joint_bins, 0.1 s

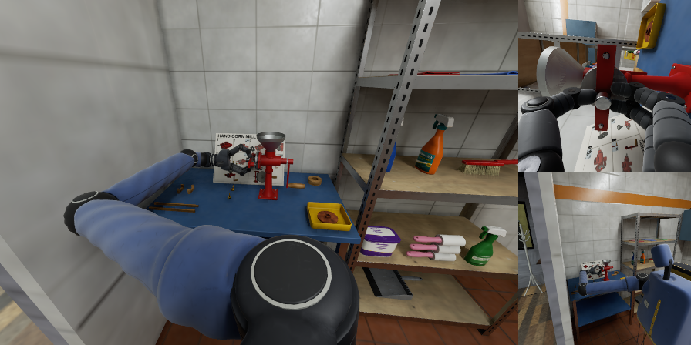R joints 82 11 90 84 24 74 114, 342 -935 198, -99 -16 3, -4 1 -100, 18, tips 0 -23 158, 15 18 160, -15 18 160. Torso joints 504. Base. Head -75 25. Camera 80 -96 552, 23 -87 -43, -97 -26 0

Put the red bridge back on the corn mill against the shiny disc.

128 128 128 129 128 127 128 6 128 128 128 128 128 128 128 128 128 128 128 128 128 128 128
